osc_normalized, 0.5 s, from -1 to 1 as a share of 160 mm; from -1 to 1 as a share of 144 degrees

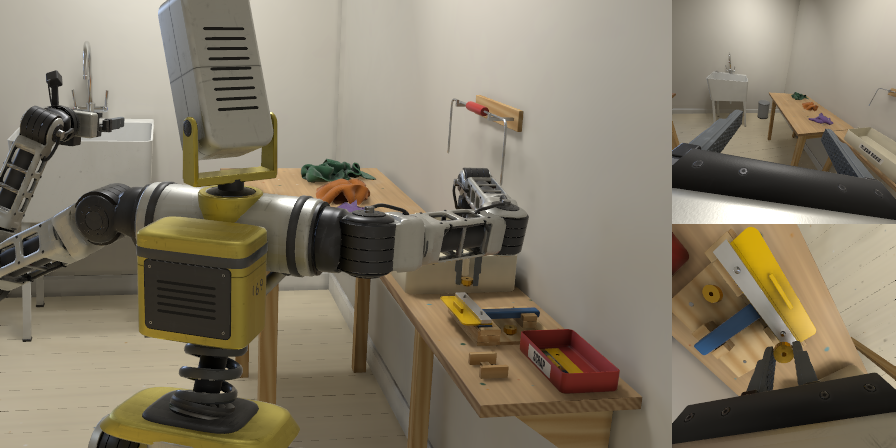R 561 -324 906, 0 0 -100, -11 99 0, 25. L 372 442 1212, 99 10 -7, 10 -99 -6, 110. Base. Camera -1228 -519 1495, 93 25 -26, 27 -96 4

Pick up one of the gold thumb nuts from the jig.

[-0.004, 0.015, 0.003, 0.003, 0.001, 0.014, 1.00, 0.000, 0.000, 0.000, 0.000, 0.000, 0.000, -1.00, 0.000, 0.000, 0.000]
